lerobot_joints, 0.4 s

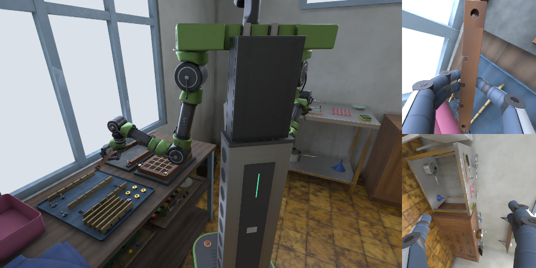R joints 48 2 131 0 -99 0, 432 -609 306, 65 -71 -28, 19 -21 96, 126, tips 0 -75 146, 12 74 147, -12 74 147. L joints 68 5 111 6 -111 9, 283 685 144, 27 66 -70, -12 -70 -70, 19, tips 0 17 145, 12 -19 146, -12 -19 147. Torso joints 620. Base. Camera -791 317 721, 91 -14 -40, -15 -99 -1
{"right_j1.pos": 48.0, "right_j2.pos": 2.4, "right_j3.pos": 130.9, "right_j4.pos": 0.2, "right_j5.pos": -99.4, "right_j6.pos": -0.1, "right_grip.pos": 100, "right_thumb_x.pos": 0.0, "right_thumb_y.pos": -74.9, "right_thumb_z.pos": 145.6, "right_index_x.pos": 11.5, "right_index_y.pos": 73.7, "right_index_z.pos": 146.7, "right_middle_x.pos": -11.5, "right_middle_y.pos": 73.7, "right_middle_z.pos": 146.7, "left_j1.pos": 67.6, "left_j2.pos": 5.3, "left_j3.pos": 111.2, "left_j4.pos": 6.0, "left_j5.pos": -110.6, "left_j6.pos": 9.3, "left_grip.pos": 15, "left_thumb_x.pos": 0.0, "left_thumb_y.pos": 17.2, "left_thumb_z.pos": 145.0, "left_index_x.pos": 11.5, "left_index_y.pos": -19.0, "left_index_z.pos": 146.4, "left_middle_x.pos": -11.5, "left_middle_y.pos": -18.8, "left_middle_z.pos": 146.6, "t1.pos": 619.8, "forward.pos": 0.0, "left.pos": 0.0, "turn_left.pos": 0.0}

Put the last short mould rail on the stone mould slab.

{"right_j1.pos": 48.1, "right_j2.pos": 2.4, "right_j3.pos": 131.0, "right_j4.pos": 0.3, "right_j5.pos": -99.4, "right_j6.pos": -0.1, "right_grip.pos": 100, "right_thumb_x.pos": 0.0, "right_thumb_y.pos": -74.8, "right_thumb_z.pos": 145.6, "right_index_x.pos": 11.5, "right_index_y.pos": 73.6, "right_index_z.pos": 146.8, "right_middle_x.pos": -11.5, "right_middle_y.pos": 73.6, "right_middle_z.pos": 146.8, "left_j1.pos": 55.1, "left_j2.pos": 10.2, "left_j3.pos": 105.5, "left_j4.pos": -24.0, "left_j5.pos": -107.7, "left_j6.pos": -39.5, "left_grip.pos": 3, "left_thumb_x.pos": 0.0, "left_thumb_y.pos": 5.4, "left_thumb_z.pos": 140.4, "left_index_x.pos": 11.5, "left_index_y.pos": -9.4, "left_index_z.pos": 142.9, "left_middle_x.pos": -11.5, "left_middle_y.pos": -8.4, "left_middle_z.pos": 143.1, "t1.pos": 619.9, "forward.pos": 0.0, "left.pos": -0.1, "turn_left.pos": 0.0}
